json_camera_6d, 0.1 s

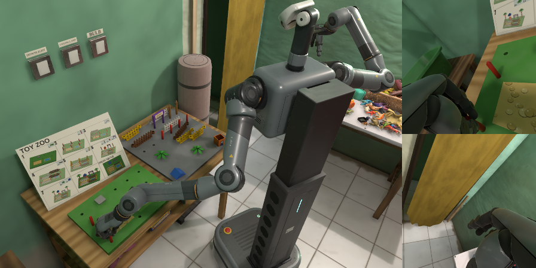R 598 -447 1544, -2 77 64, -9 -64 76, 96, tips 17 -13 122, 29 106 123, 6 107 125, -18 107 121. L -356 388 1143, -5 80 60, 98 -8 19, 1, tips 17 -37 123, 24 -53 124, 6 -56 125, -14 -43 56. Base. Camera 1107, 3 -77 -64
{"right": {"position": [0.598, -0.447, 1.544], "rotation": [-0.996, 0.038, -0.081, -0.087, -0.638, 0.765], "gripper": 0.096, "thumb": [0.017, -0.013, 0.122], "index": [0.029, 0.106, 0.123], "middle": [0.006, 0.107, 0.125], "ring": [-0.018, 0.107, 0.121]}, "left": {"position": [-0.356, 0.388, 1.143], "rotation": [-0.203, -0.598, 0.776, 0.978, -0.081, 0.194], "gripper": 0.001, "thumb": [0.017, -0.037, 0.123], "index": [0.024, -0.053, 0.124], "middle": [0.006, -0.056, 0.125], "ring": [-0.014, -0.043, 0.056]}, "base": [0.000, 0.000, 0.000]}

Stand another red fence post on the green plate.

{"right": {"position": [0.598, -0.447, 1.544], "rotation": [-0.996, 0.038, -0.081, -0.087, -0.638, 0.765], "gripper": 0.096, "thumb": [0.017, -0.013, 0.122], "index": [0.029, 0.106, 0.124], "middle": [0.006, 0.107, 0.125], "ring": [-0.018, 0.107, 0.121]}, "left": {"position": [-0.356, 0.388, 1.143], "rotation": [-0.203, -0.597, 0.776, 0.978, -0.081, 0.194], "gripper": 0.001, "thumb": [0.017, -0.036, 0.123], "index": [0.024, -0.054, 0.124], "middle": [0.006, -0.057, 0.125], "ring": [-0.013, -0.042, 0.057]}, "base": [0.000, 0.000, 0.000]}
